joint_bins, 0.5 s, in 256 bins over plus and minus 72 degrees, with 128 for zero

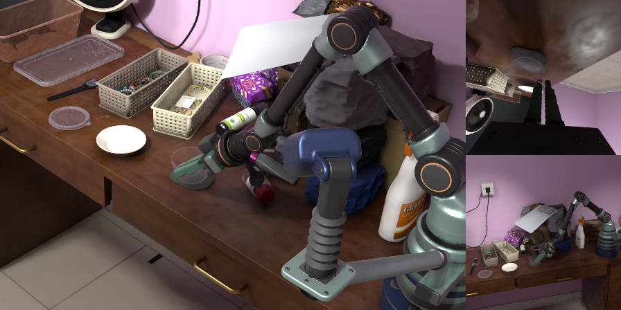R joints -6 43 113 -24 -11, 550 53 796, 74 7 -67, -22 97 -14, 5. Camera -311 1000 1737, 50 -65 -57, -76 -65 7

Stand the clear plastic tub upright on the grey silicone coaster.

128 128 128 128 128 90
